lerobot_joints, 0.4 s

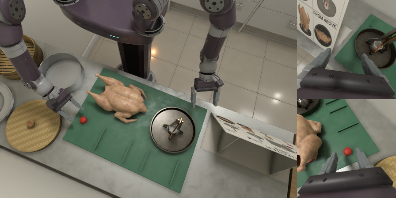R joints -7 43 48 71 92 38 27, 484 2 78, 19 64 -74, 96 -27 1, 58. L joints 86 18 73 83 115 42 9, 218 536 104, 63 32 -71, 46 -89 0, 94. Torso joints 861. Base. Camera 557 376 891, -31 -10 -94, -38 92 2
{"right_j1.pos": -6.9, "right_j2.pos": 43.5, "right_j3.pos": 47.8, "right_j4.pos": 70.6, "right_j5.pos": 92.0, "right_j6.pos": 38.1, "right_j7.pos": 26.8, "right_grip.pos": 61, "left_j1.pos": 86.3, "left_j2.pos": 18.2, "left_j3.pos": 72.5, "left_j4.pos": 82.5, "left_j5.pos": 114.5, "left_j6.pos": 41.6, "left_j7.pos": 8.8, "left_grip.pos": 99, "t1.pos": 860.6, "forward.pos": 0.0, "left.pos": 0.0, "turn_left.pos": 0.0}

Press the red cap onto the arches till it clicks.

{"right_j1.pos": -8.8, "right_j2.pos": 48.4, "right_j3.pos": 47.3, "right_j4.pos": 66.3, "right_j5.pos": 94.0, "right_j6.pos": 37.4, "right_j7.pos": 26.6, "right_grip.pos": 61, "left_j1.pos": 86.3, "left_j2.pos": 18.2, "left_j3.pos": 72.5, "left_j4.pos": 82.5, "left_j5.pos": 114.5, "left_j6.pos": 41.6, "left_j7.pos": 8.8, "left_grip.pos": 99, "t1.pos": 860.5, "forward.pos": 0.1, "left.pos": -0.1, "turn_left.pos": 0.0}
